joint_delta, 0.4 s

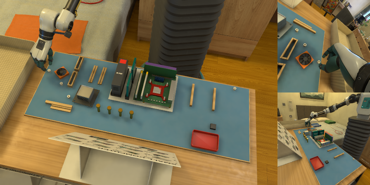R joints -5 63 60 62 -36 10, 334 -744 54, 0 0 -100, 82 -57 0, 13, tips 15 27 125, 15 67 125, 7 44 75, -10 40 66, -21 39 60. Torso joints 454. Base. Camera 1215 -494 1113, -54 11 -83, 14 99 5

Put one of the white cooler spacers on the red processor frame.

R549460447489502444501t500500500i500500500m500500499r500500499l499500500 B500500500
